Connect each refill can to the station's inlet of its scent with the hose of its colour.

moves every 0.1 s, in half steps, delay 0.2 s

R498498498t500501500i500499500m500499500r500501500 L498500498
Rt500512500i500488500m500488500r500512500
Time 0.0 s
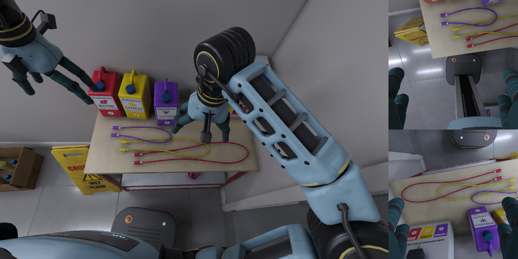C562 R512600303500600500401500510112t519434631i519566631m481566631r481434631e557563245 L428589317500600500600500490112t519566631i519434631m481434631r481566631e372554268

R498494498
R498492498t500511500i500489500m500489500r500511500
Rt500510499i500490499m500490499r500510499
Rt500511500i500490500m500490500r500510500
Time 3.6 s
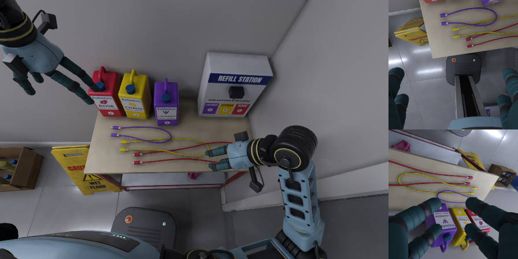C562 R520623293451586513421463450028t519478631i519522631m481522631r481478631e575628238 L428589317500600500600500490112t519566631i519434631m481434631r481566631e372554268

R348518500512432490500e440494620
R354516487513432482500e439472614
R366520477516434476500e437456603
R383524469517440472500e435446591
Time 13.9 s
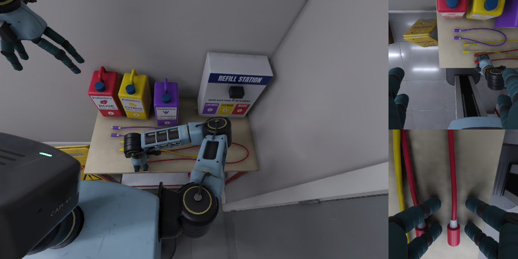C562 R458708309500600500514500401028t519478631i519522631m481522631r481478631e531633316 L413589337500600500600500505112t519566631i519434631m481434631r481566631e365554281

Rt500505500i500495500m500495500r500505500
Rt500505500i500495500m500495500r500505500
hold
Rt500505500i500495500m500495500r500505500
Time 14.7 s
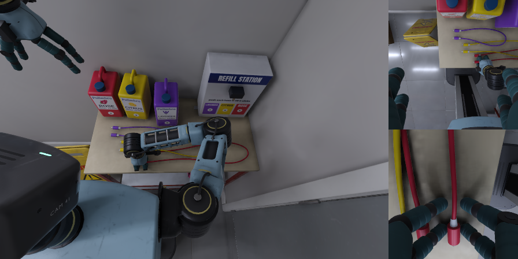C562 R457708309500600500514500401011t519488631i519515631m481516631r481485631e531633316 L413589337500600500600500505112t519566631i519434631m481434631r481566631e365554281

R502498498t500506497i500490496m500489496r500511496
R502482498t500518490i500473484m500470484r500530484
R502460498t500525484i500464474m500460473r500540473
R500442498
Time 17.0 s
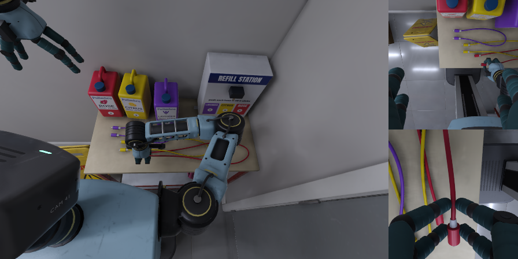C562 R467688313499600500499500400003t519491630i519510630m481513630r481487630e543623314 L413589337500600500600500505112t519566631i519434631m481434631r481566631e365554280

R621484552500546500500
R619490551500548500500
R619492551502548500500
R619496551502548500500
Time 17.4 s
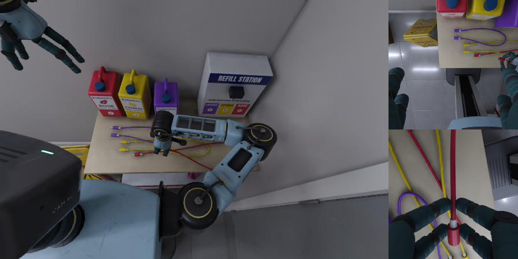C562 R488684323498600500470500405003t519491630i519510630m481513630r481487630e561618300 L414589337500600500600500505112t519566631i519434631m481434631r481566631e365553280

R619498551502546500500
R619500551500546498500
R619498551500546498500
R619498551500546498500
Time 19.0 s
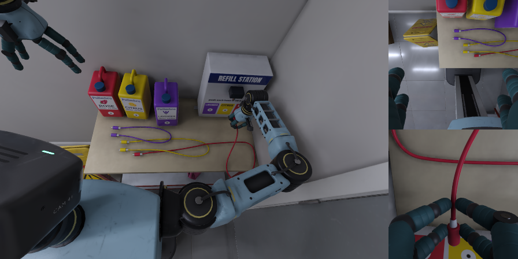C562 R573687360498600504401499488003t519491630i519510630m481513630r481487630e572614283 L414589337500600500600500505112t519566631i519434631m481434631r481566631e365554280

R519524523
hold
hold
R496498499
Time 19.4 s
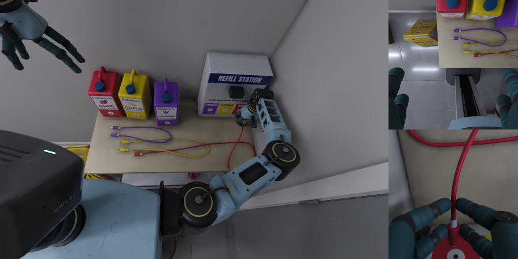C562 R580692365499600505400500496003t519491630i519510630m481513630r481487630e569616289 L414589337500600500600500505112t519566631i519434631m481434631r481566631e365554280

hold
hold
R495496505500502500500
R492494511
R493494517498504500500
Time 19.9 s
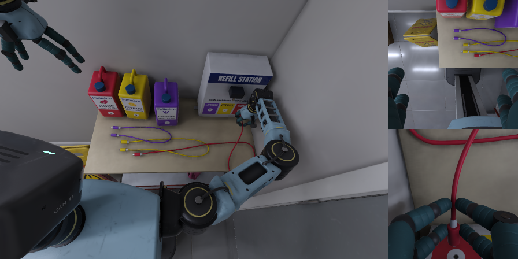C562 R579692366500600505400500496003t519491630i519510629m481513630r481487630e569617290 L414589337500600500600500505112t519566631i519434631m481434631r481566631e365554280

R495494517m500462474
R495496517498502500500
R496498515
R495498517
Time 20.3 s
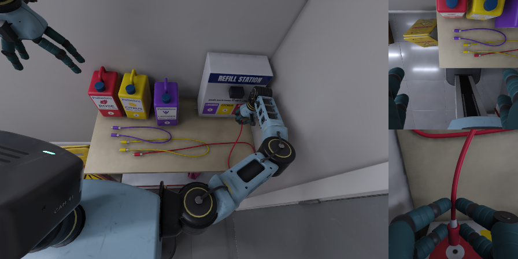C562 R579692369500600504400500498003t519491630i519510629m481513630r481487630e566617293 L414589337500600500600500505112t519566631i519434631m481434631r481566631e365554280

R497498518
R497498518
R495498519
R496498524
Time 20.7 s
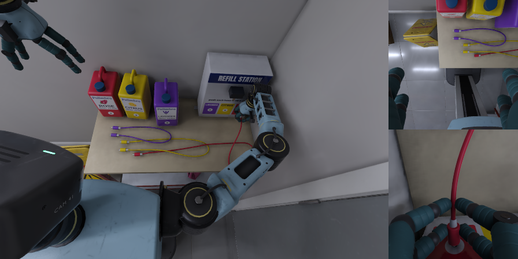C562 R579692371500600503400500498003t519491630i519510629m481513630r481487630e563618297 L414589337500600500600500505112t519566631i519434631m481434631r481566631e365554280

R496498524
R497498522
hold
Rr500538473
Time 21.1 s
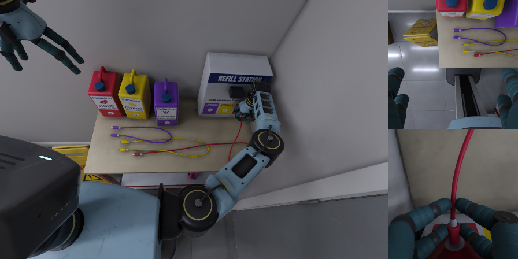C562 R579691373500600502400500498003t519491630i519510629m481513630r481487630e561619300 L414589336500600500600500505112t519566631i519434631m481434631r481566631e365554281

hold
hold
R497498508
R498498500
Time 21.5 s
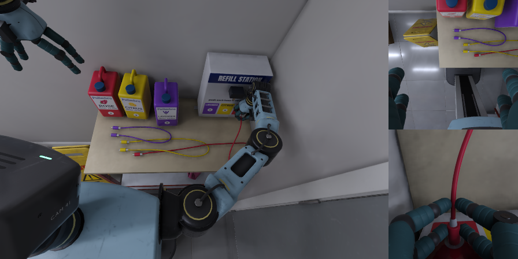C562 R578692373500600503400500498003t519491630i519510629m481513630r481487630e560619300 L414589336500600500600500505112t519566631i519434631m481434631r481566631e365554281

R499498496
R499498494
hold
hold
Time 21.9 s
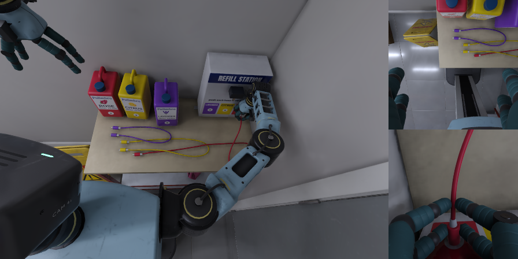C562 R578692373500600503400500498003t519491630i519510629m481513630r481487630e562618299 L414589337500600500600500505112t519566631i519434631m481434631r481566631e365554281

hold
hold
hold
hold
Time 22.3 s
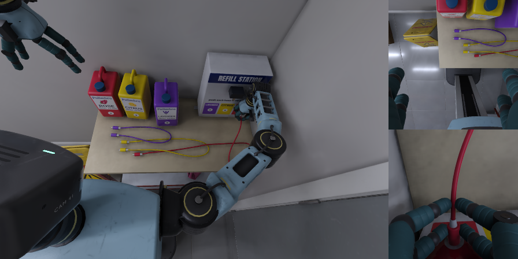C562 R578692373500600504400500498003t519491630i519510629m481513630r481487630e563618298 L414589337500600500600500505112t519566631i519434631m481434631r481566631e365554280

Ri500466475m500463474
Rt500517490i500475484m500471483r500529482
Rt500502498i500494496m500490495r500510495
Rt500490501i500509501m500505500r500494500
Rt500488502i500512502m500507501r500492501
Rt500488502i500513503m500508501r500492501
Rt500495501i500507502
Rt500499500i500502500m500502500r500498500
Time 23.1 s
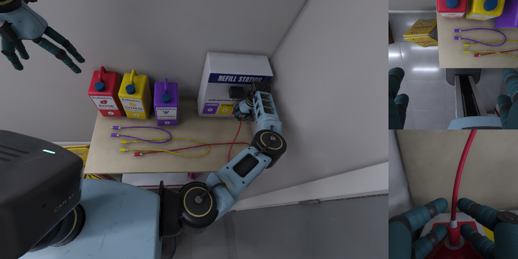C562 R578692373500600504400500498019t519481631i519517630m481518631r481482631e563618298 L414589337500600500600500505112t519566631i519434631m481434631r481566631e365554280

R497492495t500502500i500498500m500498500r500502500
R496472485500498500500t500505499i500492498m500492498r500508498
R491448470500492500500t500501500i500499500m500499500r500501500
R468444446500480500500
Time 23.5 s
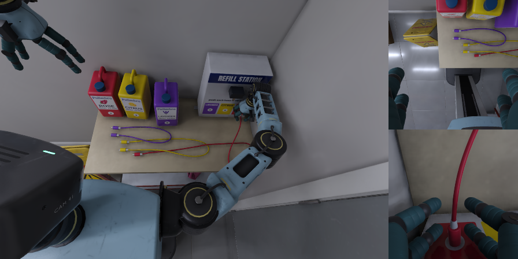C562 R578691373500600503400500498025t519479631i519520631m481521631r481480631e564617297 L414589337500600500600500505112t519566631i519434631m481434631r481566631e365554280

R443454424500466500500
R416474416498456500500
R399490419498452500500
R385498431498452502500
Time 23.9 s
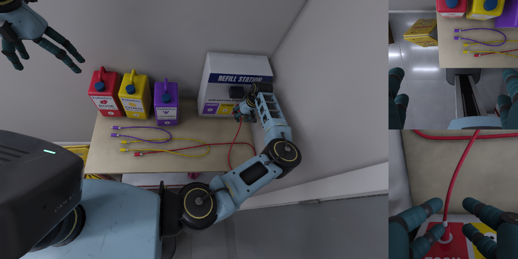C562 R572683363500600504401501484023t519480631i519519631m481520631r481481631e572613284 L414589337500600500600500505112t519566631i519434631m481434631r481566631e365554280

R378500442498452502500
R370498453498452502500
R365498460498452502500
R362498466498454502500e486500536
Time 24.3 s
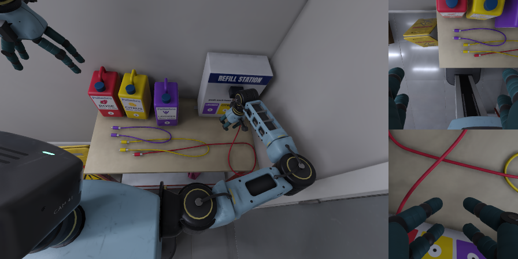C562 R552682352500600503410501457023t519480631i519519631m481520631r481480631e574613278 L414589337500600500600500505112t519566631i519434631m481434631r481566631e365554280

R361500468498454502500
R363500470498454500500
R364500466498452500500
R364500464498452500500
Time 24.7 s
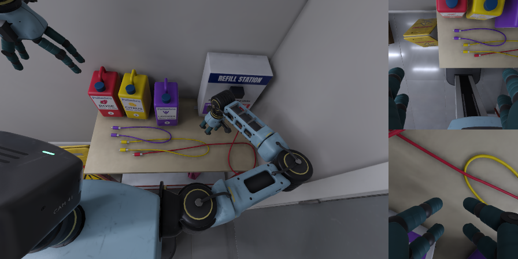C562 R529682346499600502426501433023t519480631i519519631m481520631r481480631e572613284 L414589337500600500600500505112t519566631i519434631m481434631r481566631e365554280

R364502464500454502500
R364502462500454502500
R364502462500454500500
R364500462500454500500e425510579
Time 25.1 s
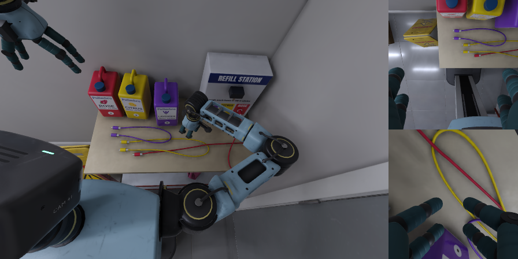C562 R505683341499600501448501415023t519480631i519519631m481520631r481480631e564616296 L414589337500600500600500505112t519566631i519434631m481434631r481566631e365554280

R366500465500454500500e415510578
R366502467498454500500e403508576
R366504467498454502500
R366508467500454502500
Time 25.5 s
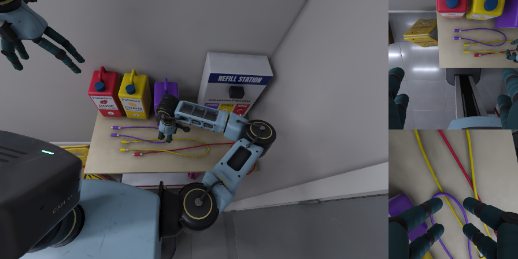C562 R481683335500600501474501403023t519480631i519519631m481520631r481480631e550617310 L414589337500600500600500505112t519566631i519434631m481434631r481566631e365553280

R368512465500454502500
R372518465500456500500
R382522467500460500500
R403528474502466502500
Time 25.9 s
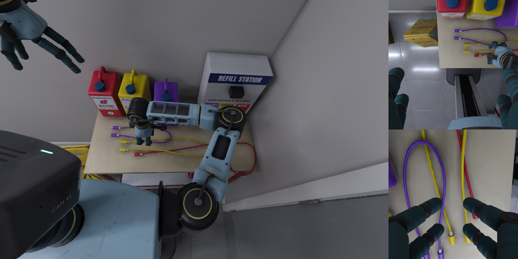C562 R457685329500600500502500400023t519480631i519519631m481520631r481480631e529620320 L413589337500600500600500505112t519566631i519434631m481434631r481566631e365553280

R430530481502476502500
R461522490502486502500
R485510496
hold
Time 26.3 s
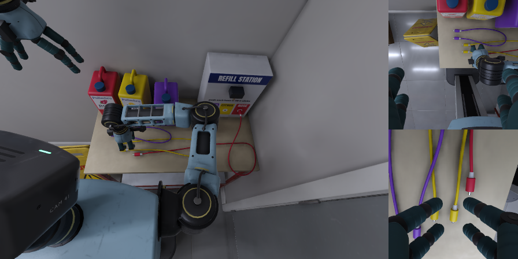C562 R440690325501600500521500402023t519480631i519519631m481520631r481480631e515624322 L413589337500600500600500505112t519566631i519434631m481434631r481566631e365553280

hold
hold
hold
hold
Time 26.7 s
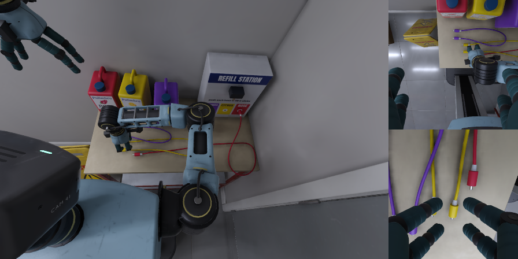C562 R439691325500600500523500403023t519480631i519519631m481520631r481480631e515624322 L413589337500600500600500505112t519566631i519434631m481434631r481566631e365553280

hold
R502498498
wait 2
R500522498
R499546496
R499564496
R499568496
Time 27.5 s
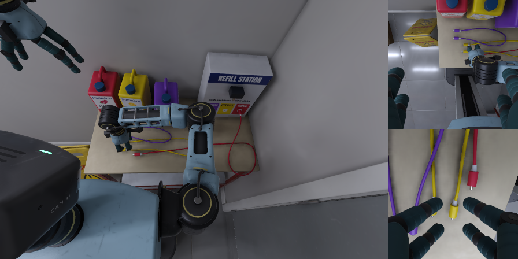C562 R439692325500600500523500403023t519480631i519519631m481520631r481480631e514625322 L413589337500600500600500505112t519566631i519434631m481434631r481566631e365553280

R501562496
R500552498
R500540498
R500530498
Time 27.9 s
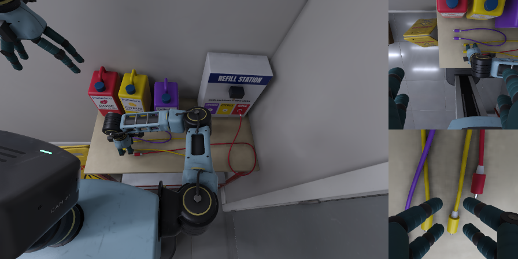C562 R439704324500600500523500403023t519480631i519519631m481520631r481480631e513631321 L413589337500600500600500505112t519566631i519434631m481434631r481566631e365553280

R500518498
hold
R500512498t500505500i500496500m500496500r500505500
hold
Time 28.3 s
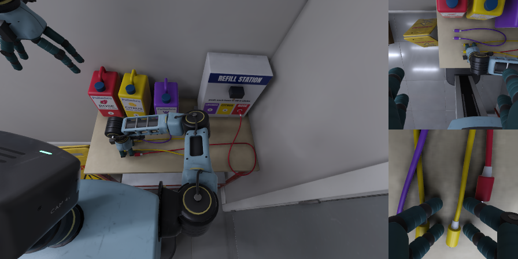C562 R439708325500600500523500403023t519480631i519519631m481520631r481480631e512632320 L413589337500600500600500505112t519566631i519434631m481434631r481566631e365553280

hold
Rt500505500i500496500m500496500r500505500
Rt500505500i500496500m500496500r500505500
Rt500505500i500496500m500496500
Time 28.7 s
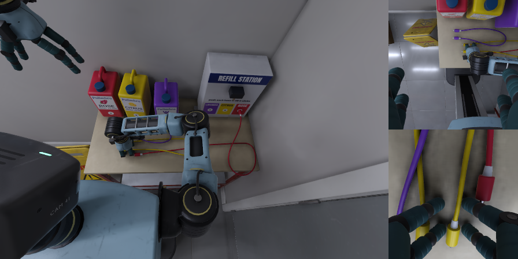C562 R439708325500600501523501403018t519483631i519517631m481517631r481484631e512632320 L413589337500600500600500505112t519566631i519434631m481434631r481566631e365554281

Rt500505500i500496500m500498500r500499500
Ri500496500m500501500r500499500
Ri500496500
Rt500506498i500491497m500490497r500511497
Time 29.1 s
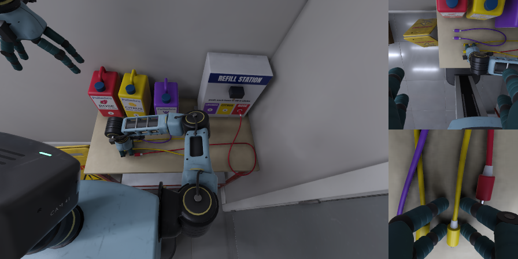C562 R439708325500600501523501403010t519489631i519515631m481516631r481485631e512632320 L413589337500600500600500505112t519566631i519434631m481434631r481566631e365554281

Rt500518490i500472484m500471485r500530484
Rt500528482i500460470m500458470r500543469
Rt500523485i500466476m500464476r500538475
Rt500524485i500465475m500464475r500538474
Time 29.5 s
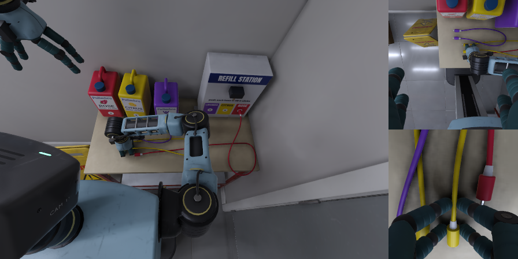C562 R439708325499600501522501403003t519492630i519511630m481513630r481486630e512632320 L413589337500600500600500505112t519566631i519434631m481434631r481566631e365554281

Ri500464474m500463474r500539473
Rt500525484m500462473
Ri500464473r500540472
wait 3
R503502496
R503488496
R503470496
R502448498
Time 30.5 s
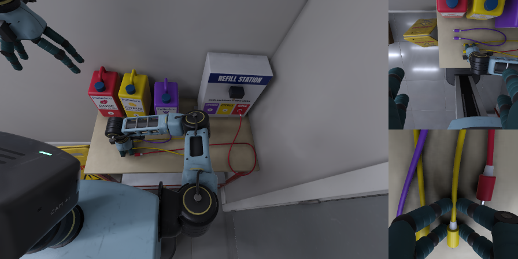C562 R439708325499600500522501403002t518492630i519511629m481513630r481487630e512632320 L413589337500600500600500505112t519566631i519434631m481434631r481566631e365554280

R503440496i500464474m500462474r500539473
R502440498e505468509
R500456498m500463474e501476506
R500474500t500524484e499484504
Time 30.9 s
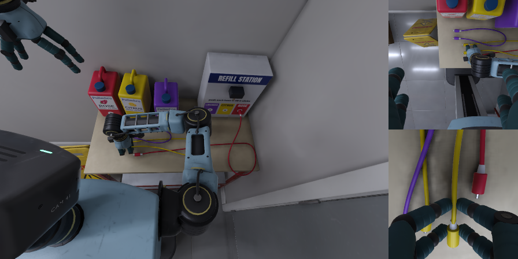C562 R439700324500600500523501403002t518492630i519510630m481513630r481487630e514628321 L413589337500600500600500505112t519566631i519434631m481434631r481566631e365553280

hold
hold
hold
R514478502498508500500t500525484m500462473r500539472
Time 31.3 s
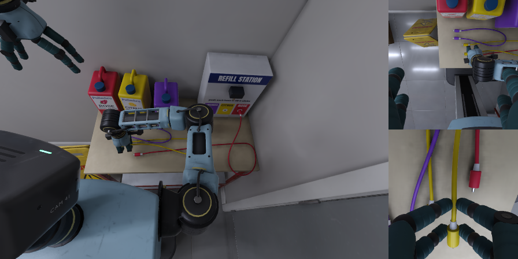C562 R439695325500600500523500403002t518492630i519510629m481513630r481487630e514625322 L413589337500600500600500505112t519566631i519434631m481434631r481566631e365553280

R529458507496516499500i500464473
R559448513492528501500
R584454519490536500500
R605464527490542500500
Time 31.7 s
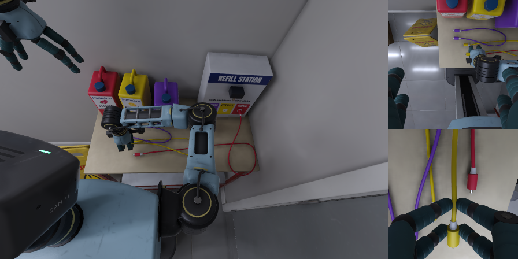C562 R443690326500600498514498401002t518492630i519510629m481513630r481487630e519623322 L413589337500600500600500505112t519566631i519434631m481434631r481566631e365553280

R613474530490544500500
R615484528489544502500
R613490528488544502500
R613494528488544502500
